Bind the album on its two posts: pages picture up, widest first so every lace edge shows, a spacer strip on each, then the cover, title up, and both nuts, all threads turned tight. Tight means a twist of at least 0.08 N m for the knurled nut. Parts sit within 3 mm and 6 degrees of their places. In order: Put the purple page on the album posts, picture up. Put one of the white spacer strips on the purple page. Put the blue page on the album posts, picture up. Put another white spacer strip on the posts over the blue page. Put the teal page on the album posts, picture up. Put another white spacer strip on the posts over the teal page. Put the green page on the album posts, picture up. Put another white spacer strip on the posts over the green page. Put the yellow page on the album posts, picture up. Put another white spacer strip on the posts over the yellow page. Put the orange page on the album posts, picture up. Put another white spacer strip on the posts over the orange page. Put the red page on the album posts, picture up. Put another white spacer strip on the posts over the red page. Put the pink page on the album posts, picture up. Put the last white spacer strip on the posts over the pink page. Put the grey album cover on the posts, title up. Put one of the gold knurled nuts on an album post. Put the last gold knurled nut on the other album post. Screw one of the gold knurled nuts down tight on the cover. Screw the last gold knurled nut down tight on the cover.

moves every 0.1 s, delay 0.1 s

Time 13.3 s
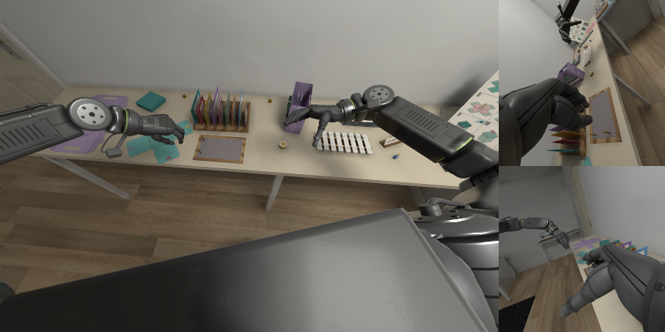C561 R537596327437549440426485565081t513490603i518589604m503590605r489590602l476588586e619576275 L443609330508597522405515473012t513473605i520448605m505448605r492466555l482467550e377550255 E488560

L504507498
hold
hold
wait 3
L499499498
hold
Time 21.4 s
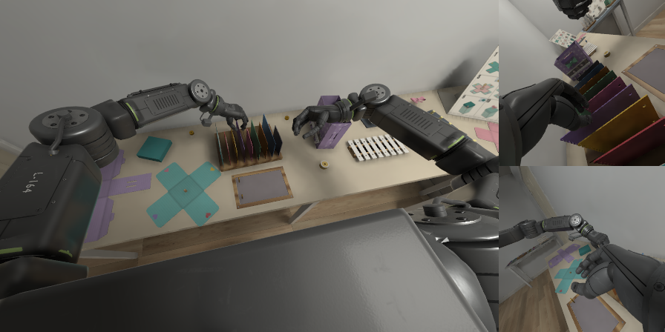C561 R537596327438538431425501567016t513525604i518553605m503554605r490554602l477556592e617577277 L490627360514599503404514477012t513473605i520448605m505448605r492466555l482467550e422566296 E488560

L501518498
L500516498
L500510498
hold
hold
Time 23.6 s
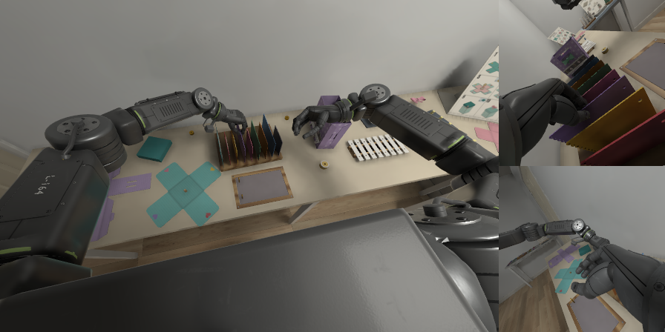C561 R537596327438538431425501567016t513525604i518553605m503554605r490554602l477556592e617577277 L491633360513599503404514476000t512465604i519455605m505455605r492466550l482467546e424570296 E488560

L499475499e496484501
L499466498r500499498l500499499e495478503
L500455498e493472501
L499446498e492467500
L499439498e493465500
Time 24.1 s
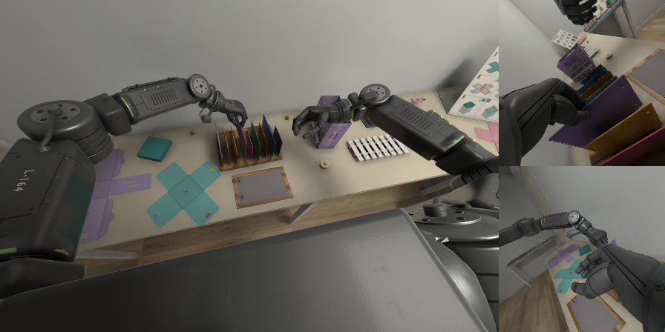C561 R537596327438538431425501567016t513525604i518553605m503554605r490554602l477556592e617577277 L491620360513599503404514476000t512465604i519455605m505455605r492466548l482466544e421563296 E488560

L500440491501502499500e490466497
L504448478503507498500e484473493
L507461461505511497500e477479489
L510475447507516497500e473487486
L511486438508518496500e471495484
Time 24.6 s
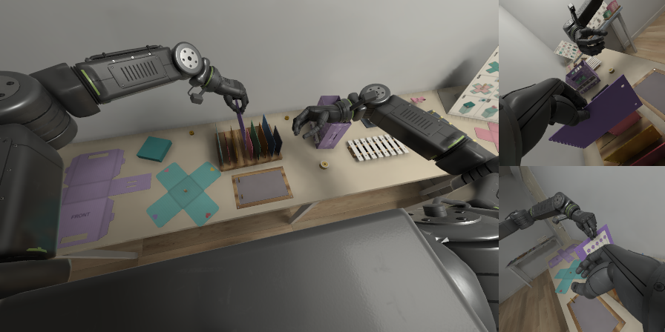C561 R537596327438538431425501567016t513525604i518553605m503554605r490554602l477556592e617577277 L492599353516599506403516484000t512465604i519455605m505455605r492466548l482466544e415550294 E488560

L512494434509519495500e474499485
L513500433509520495500
L513505432509520495500
R497501496 L513508432509520496500e483508489
R492505491 L513510433509520496500e486509491
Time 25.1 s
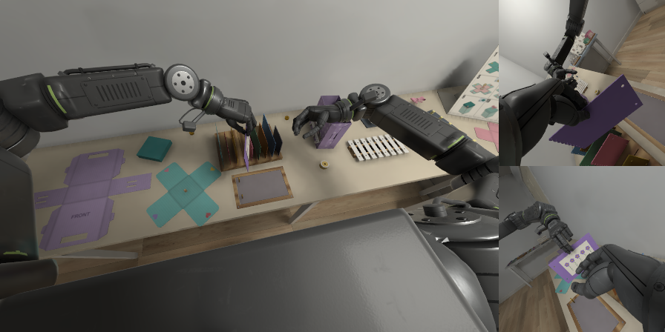C561 R537596327438538431425501567016t513525604i518553605m503554605r490554602l477556592e617577277 L498598327524596514403522513000t512465604i519455605m505455605r492466548l482466544e404548288 E488560

R486510483 L513511433509520496500e491507494
R479513476 L513511433509520495500e493509495
R476515472 L512511435508519495500e498506498
R475514471 L511510440508518496500e500506500
R477511474 L509507449507515497500e503502502
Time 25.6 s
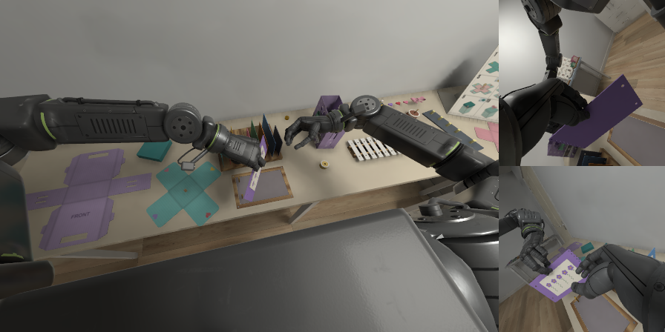C561 R530601320439538431425501567016t513525604i518553605m503554605r490554602l477556592e618578275 L504602301534592519412524541000t512465604i519455605m505455605r492466548l482466544e400550285 E488560

R482509479 L507505460505512497500e502502502
R487506485 L505502473503508498500e502502502
L503501484e501504501
L501500492e502502501
hold
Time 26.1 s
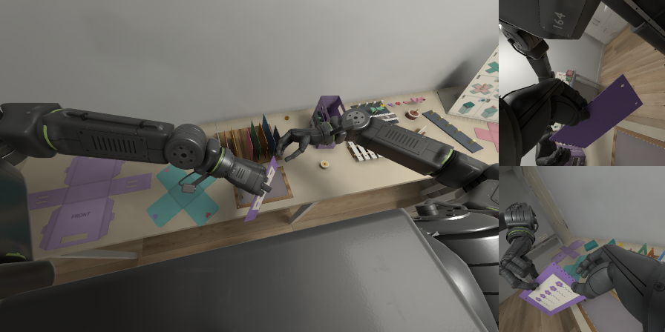C561 R524604313439538431425501567016t513525604i518553605m503554605r490554602l477556592e618578274 L506604288539590519419523554000t512465604i519455605m505455605r492466548l482466544e401550286 E488560

L499499498500501500500
hold
hold
hold
R495503495498499500500
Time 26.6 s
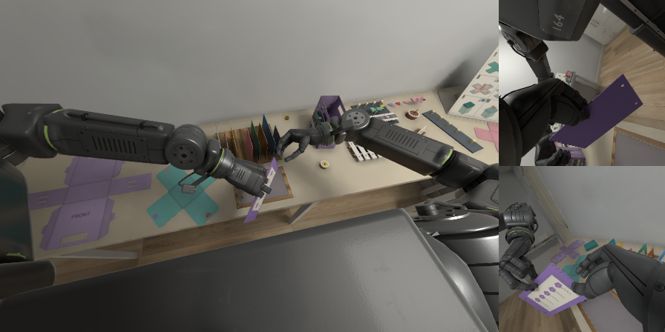C561 R524604313438538431425501567016t513525604i518553605m503554605r490554602l477556592e618578273 L506604288539590519420523555000t512465604i519455605m505455605r492466548l482466544e401550286 E488560

R490507491497498499500
R487509488497497499500
R487508486
R488507486
R489505487500500500500
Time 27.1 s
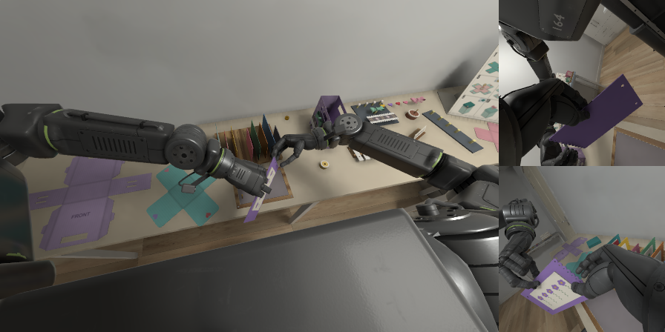C561 R521607310441536428424503565016t513525604i518553605m503554605r490554602l477556592e617581274 L506604288539590519420523555000t512465604i519455605m505455605r492466548l482466544e401550286 E488560

R492504491
hold
R498500497 L500500499
hold
hold
hold
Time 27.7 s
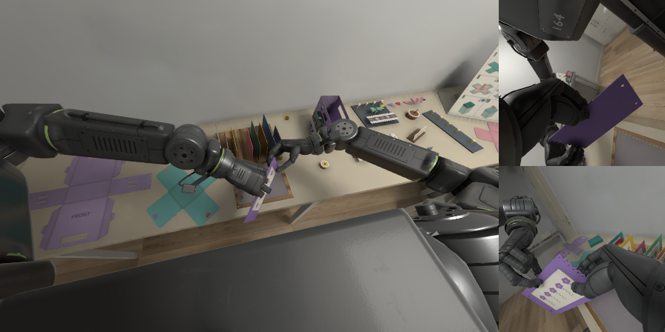C561 R518608307441536428424503565016t513525604i518553605m503554605r490554602l477556592e616582274 L506604288539590519420523555000t512465604i519455605m505455605r492466548l482466544e401550286 E488560

Rt500507500i500494498m500494498r500501500l500501500
Rt501512497m500494497
Rt502512497i500494498m500494497
Rt502512496i500494498m500494497
Rt502510497i500494498m500494497
Rt502511496
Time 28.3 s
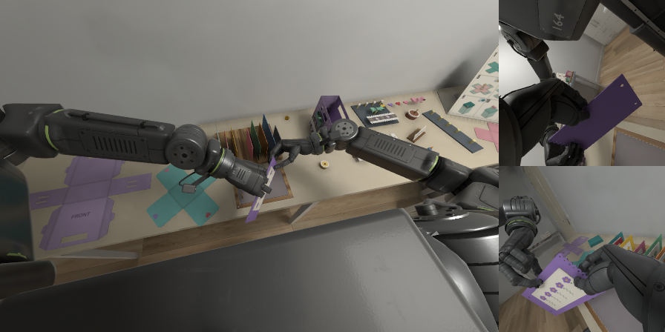C561 R518608307440536428424503565000t514536602i518547603m503548602r490555602l477557592e616582274 L506604288539590519420523555000t512465604i519455605m505456605r492466548l482466544e401550286 E488560

Rt502512495i500494498m501495497
Rt501514493i500494497
Rt501514492
Rt501514492
hold
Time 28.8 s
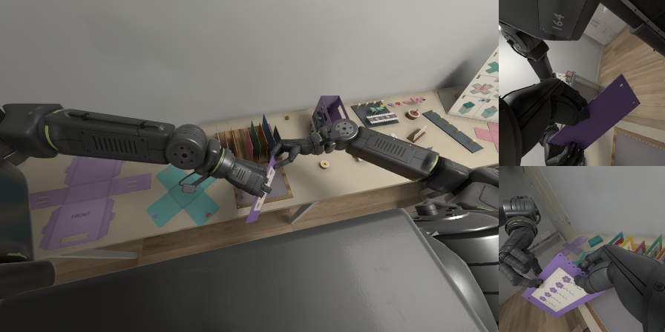C561 R518608307441536428424503565000t514538602i519547603m504547602r490555602l477557592e616582274 L506604288539590519420523555000t513465604i519455605m505456605r492466548l482466544e401550286 E488560

hold
Lt500493498i500503499m500504499
L499498499t499500500i500501500m500501500
Lt500501500i500499500m500499500
L499496498t500501500i500498500m500498500
L495489496t500501500i500497500m500497500
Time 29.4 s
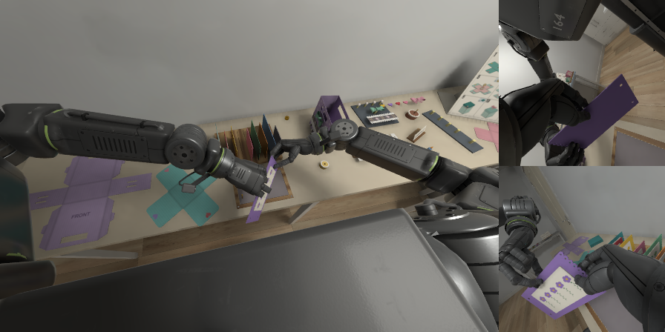C561 R518608307441536428424503565000t515538601i519547603m504547601r490555602l477557592e616582274 L506604288539590519420523555000t512467605i520454606m505455605r492466548l482466544e401550286 E488560

L490480494t500502500i500497500m500497500
L479471496500498500500t500505500i500496500m500495500r500500502l500500501
L469468499499495501500r500501503l501502502
R501501499497502499500 L456474508497491502500m500497500l500501504e465492462
R503503501493504497500 L447484516495488504500r500500505
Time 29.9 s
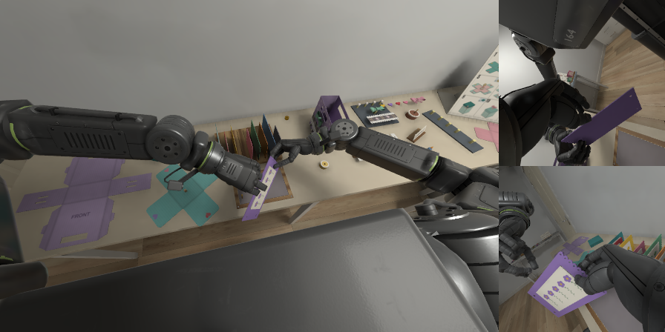C561 R518608307440536428424503565000t515538601i519548603m504547601r490555602l477557592e616582274 L501596287538590520418523553008t512471605i520450606m505450605r492466549l482467545e394547281 E488560

R506506502488507495500 L442496523494486504500t500501500
R508508503485509494500 L441505527494484505500l500500501
R510510503482511492500 L442513529494484505500r500500502l500500501
R511511504481512492500 L443518530494484505500l500500501e482506467
R512511504480512491500 L444522531494484506500l500500502e485507472
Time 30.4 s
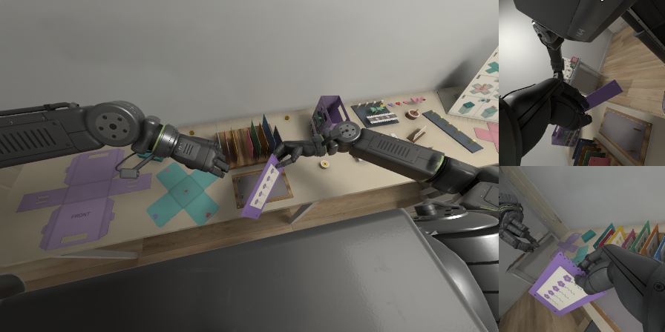C561 R521611308436529429431519570000t515538601i519548603m504547601r490555602l477557592e618579273 L479593296530593520409522535011t512472605i520449606m505449605r492466554l482467548e381549263 E488560

R512511504480512491500 L444524531494484506500e489506477
R512510505480512491500 L445526531494484506500e493507484
R512511504480512491500 L446527531494484505500
R512511504481513490500 L449524529494485505500
R513511504481513490500 L453522526495486505500
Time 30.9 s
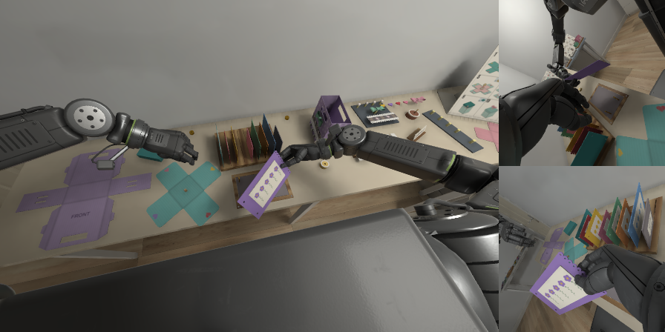C561 R525615311427517434448547571000t515538601i519548603m504547601r490555602l477557592e620575272 L456603309519597517402517512011t512473605i520449606m505449605r492466555l482467550e376552254 E488560

R513511504481513490500 L462516520496489504500
R513511504481513490500 L471511515497492503500
R513511505481513490500 L483506508499495502500
R514511505482514489500
R514512505482514489500 L497501501500499501500
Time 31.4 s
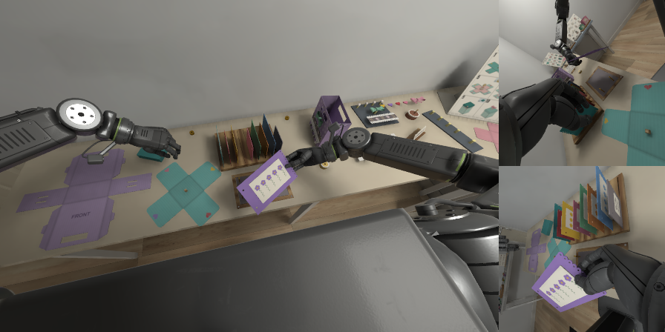C561 R530620313417512445469572562000t515538601i519548603m504547601r490555602l477557592e622570271 L441610318513598513401513496011t512473605i520449606m505449605r492466555l482467550e375554251 E488560

R514512504483515489500
R514513504483515490500
R514513504484516490500
R514513504484516490500
R514514504484516489500
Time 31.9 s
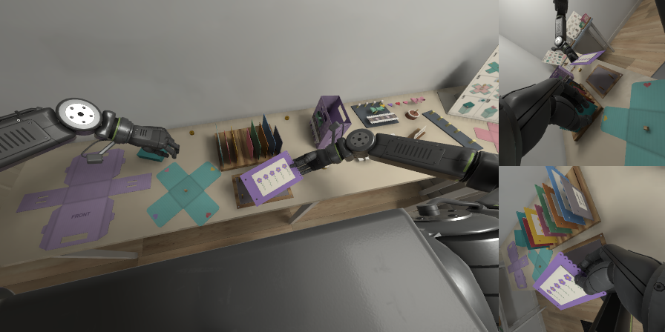C561 R536625316409513461493589546000t515538601i519548603m504547601r490555602l477557592e623567270 L440610318512598513401513496011t512473605i520449606m505449605r492466555l482467550e375554252 E488560

R515514505484517490500
R514515505484517490500
R513516504486516491500
R510517503489513493500
R507520501493509495500
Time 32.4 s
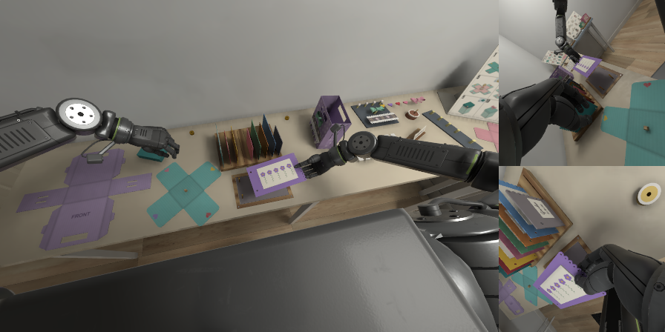C561 R542632319404519479514596524000t515538601i519548603m504547601r490555602l477557592e623565270 L440610318512598513401513496011t512473605i520449606m505449605r492466555l482467550e375554252 E488560

R503521500
R501516499
hold
hold
R500500499500500500500
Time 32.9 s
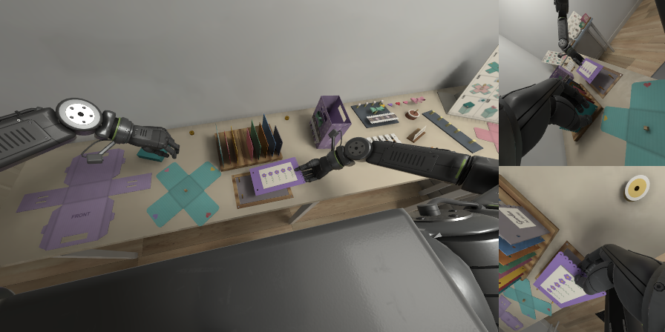C561 R543639320404522486520597516000t515538601i519548603m504547601r490555602l477557592e622569270 L440610318512598513401513496011t512473605i520449606m505449605r492466555l482467550e375554252 E488560

hold
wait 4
R499509499499500503500
R498518499498500505500
R498524498497501507500
R498523498497501507500
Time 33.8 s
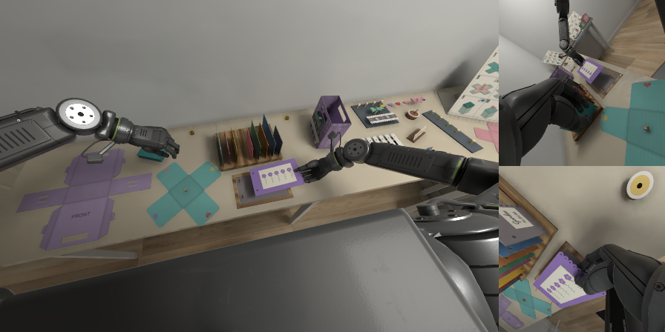C561 R543641320403520485517597515000t515538601i519548603m504547601r490555602l477557592e622571271 L440610318512598513401513496011t512473605i520449606m505449605r492466555l482467550e375554252 E488560

R499516498
R499508499
hold
hold
hold
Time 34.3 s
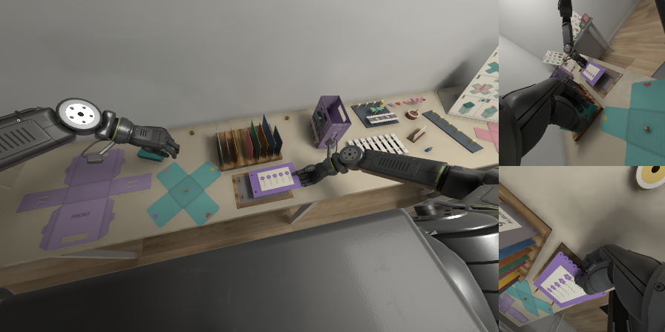C561 R542647320402513486511599513000t515538601i519548603m504547601r490555602l477557592e620577271 L440610318512598513401513496011t512473605i520449606m505449605r492466555l482467550e375554252 E488560

hold
hold
hold
hold
R493498497
R486496496500499501500
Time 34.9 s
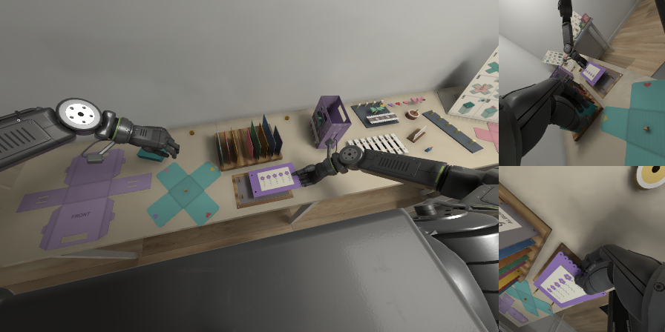C561 R542647320402513486511599513000t515538601i519548603m504547601r490555602l477557592e620577271 L440610318512598513401513496011t512473605i520449606m505449605r492466555l482467550e375554252 E488560

R480494495
R478494495499499501500
R480496495
R482498495
R484499495
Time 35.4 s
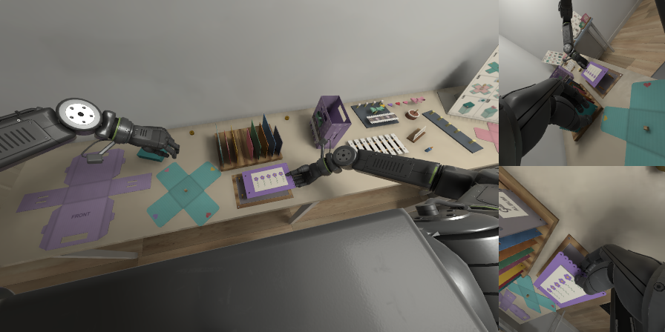C561 R536646318402512485510599512000t515538601i519548603m504547601r490555602l477557592e619579272 L440610318512598513401513496011t512473605i520449606m505449605r492466555l482467550e375554252 E488560

R485500496
R490501497
R494503498
R497503499
R499504499
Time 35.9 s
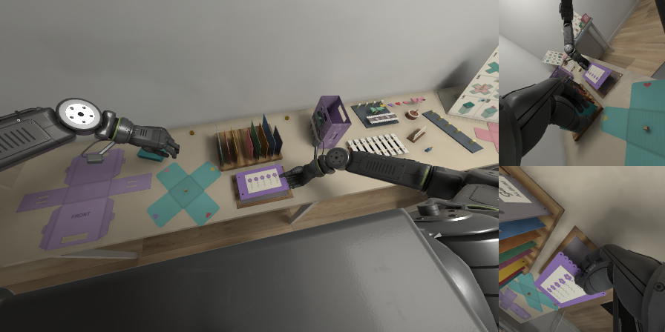C561 R530646317402512485510599512000t515538601i519548603m504547601r490555602l477557592e617581273 L440610318512598513401513496011t512473605i520449606m505449605r492466555l482467550e375554252 E488560

R501503499
hold
R501501498
R500501498
R498501498
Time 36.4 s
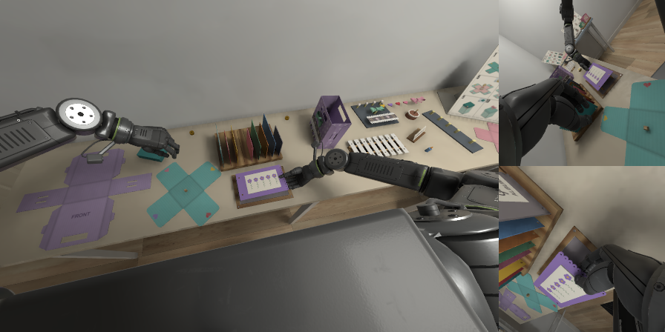C561 R530647317402512485510599512000t515538601i519548603m504547601r490555602l477557592e617582273 L440610318512598513401513496011t512473605i520449606m505449605r492466555l482467550e375554252 E488560

R498501499
R499501501
hold
R501501501
R502501499
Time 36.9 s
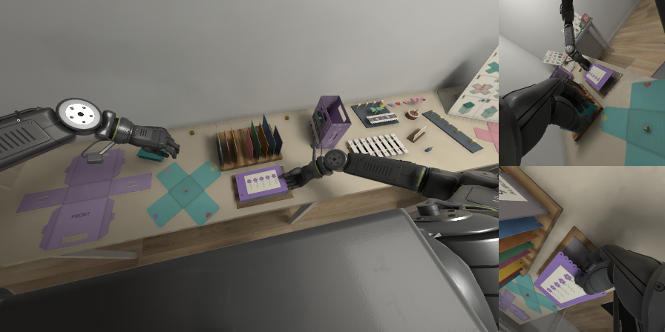C561 R530648317402512485510599512000t515538601i519548603m504547601r490555602l477557592e617583273 L440610318512598513401513496011t512473605i520449606m505449605r492466555l482467550e375554252 E488560

hold
R500501498
hold
hold
hold
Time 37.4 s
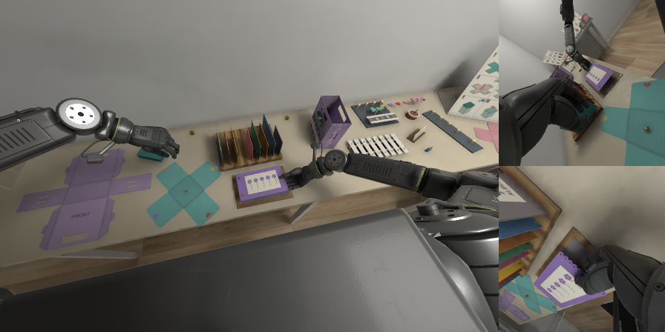C561 R530649317402512485510599512000t515538601i519548603m504547601r490555602l477557592e617583273 L440610318512598513401513496011t512473605i520449606m505449605r492466555l482467550e375554252 E488560

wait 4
R500500499501500497500
R500500499502500494500e500494506
R499499499502500493500
hold
R500499499500500497500
